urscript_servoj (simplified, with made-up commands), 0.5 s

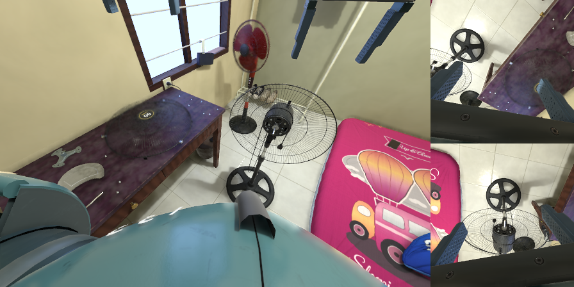R joints 138 25 -115 79 -48 97 -133, 460 -137 1299, 0 0 -100, 0 100 0, 110. L joints 155 30 -128 80 141 -103 36, 419 210 1365, 0 0 -100, 0 100 0, 110. Torso joints 469. Base. Head 11 49. Camera 106 16 1394, 65 13 -75, 20 -98 0
right: servoj([2.4164, 0.4363, -2.0118, 1.3823, -0.8345, 1.6999, -2.3188])
right: rq_move(0)
left: servoj([2.7003, 0.5247, -2.2399, 1.3893, 2.4566, -1.8021, 0.6367])
left: rq_move(0)
set_torso([0.469])
set_base([0.000, 0.000, 0.0000])
set_head([0.2005, 0.8496])

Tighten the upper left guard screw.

right: servoj([2.4127, 0.4298, -2.0121, 1.3737, -0.8344, 1.7012, -2.3209])
left: servoj([2.6962, 0.5256, -2.2413, 1.3846, 2.4547, -1.8026, 0.6319])
set_base([0.030, 0.005, 0.0873])
set_head([0.2012, 0.8468])
